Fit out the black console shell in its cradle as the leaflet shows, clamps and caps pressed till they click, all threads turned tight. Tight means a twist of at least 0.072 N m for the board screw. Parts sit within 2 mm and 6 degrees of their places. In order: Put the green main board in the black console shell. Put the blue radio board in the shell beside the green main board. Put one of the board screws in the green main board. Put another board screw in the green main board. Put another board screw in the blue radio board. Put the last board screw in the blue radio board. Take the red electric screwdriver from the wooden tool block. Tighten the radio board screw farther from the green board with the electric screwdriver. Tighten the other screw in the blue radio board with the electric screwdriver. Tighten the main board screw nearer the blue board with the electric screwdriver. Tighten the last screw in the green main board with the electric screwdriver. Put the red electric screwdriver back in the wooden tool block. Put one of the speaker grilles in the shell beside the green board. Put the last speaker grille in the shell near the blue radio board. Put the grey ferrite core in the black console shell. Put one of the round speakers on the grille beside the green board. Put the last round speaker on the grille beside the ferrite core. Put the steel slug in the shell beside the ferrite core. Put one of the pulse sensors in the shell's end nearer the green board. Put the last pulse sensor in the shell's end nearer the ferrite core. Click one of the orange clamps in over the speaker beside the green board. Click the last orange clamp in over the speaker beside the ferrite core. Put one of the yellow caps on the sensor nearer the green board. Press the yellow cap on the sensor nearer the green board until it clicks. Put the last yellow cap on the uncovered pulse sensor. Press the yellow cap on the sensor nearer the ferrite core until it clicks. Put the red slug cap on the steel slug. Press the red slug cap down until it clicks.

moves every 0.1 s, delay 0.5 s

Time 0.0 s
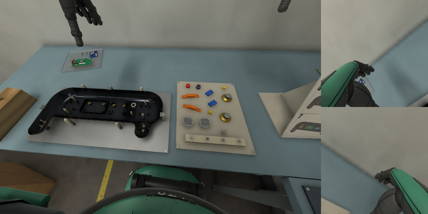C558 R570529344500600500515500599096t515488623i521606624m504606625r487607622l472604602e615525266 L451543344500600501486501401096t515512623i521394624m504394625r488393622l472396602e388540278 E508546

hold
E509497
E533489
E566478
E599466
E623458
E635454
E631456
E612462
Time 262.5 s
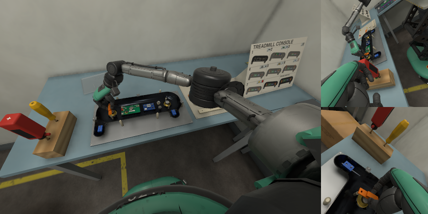C552 R443617342505600501403505478001t515535624i516556625m507545563r489542556l478542551e539557314 L373576279500600500413500451015t517475607i517432608m506457574r490459566l479461559e383517195 E485547

R503503500499503506500
R502502500499503504500
hold
hold
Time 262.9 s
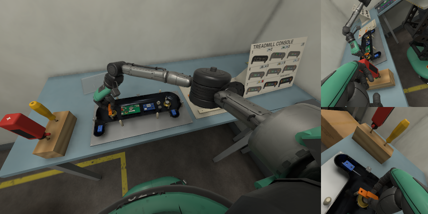C552 R443617342504600501403504478001t515535624i516556625m507545563r489542556l478542551e539557314 L373576279500600500413500451015t517475607i517432608m506457574r490459566l479461559e383517195 E485547

hold
hold
R501501499501500501500
R501502499
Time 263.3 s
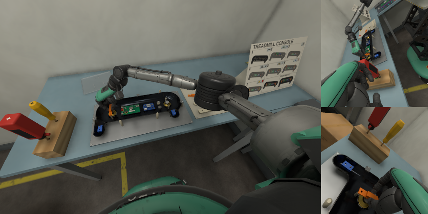C552 R444619342497600499402497483001t515535624i516556625m507545563r489542556l478542551e543560314 L373576279500600500413500451015t517475607i517432608m506457574r490459566l479461559e383517195 E485547

R501505499
R500507500
R500505500
hold
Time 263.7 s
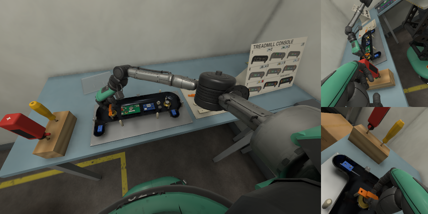C552 R444619342496600500402496483001t515535624i516556625m507545563r489542556l478542551e544560314 L373576279500600500413500451015t517475607i517432608m506457574r490459566l479461559e383517195 E485547

hold
R500502500
R500506500
R500508500
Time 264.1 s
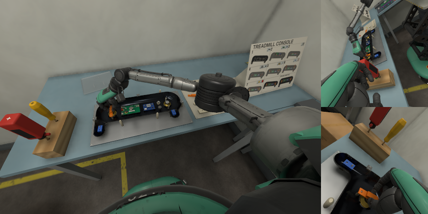C552 R444621341496600500402496483001t515535624i516556625m507545563r489542556l478542551e544562314 L373576279500600500413500451015t517475607i517432608m506457574r490459566l479461559e383517195 E485547

R500510500
R500513500
R501514500
R501514500
R501513500
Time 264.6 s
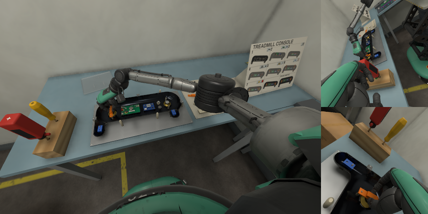C551 R444622342496600500402496483000t515535624i516556625m507545563r489542556l478542551e544562314 L373576279500600500413500451015t517475607i517432608m506457574r490459566l479461559e383517195 E485547

R501509500
R501505500
R501502500
R501499500
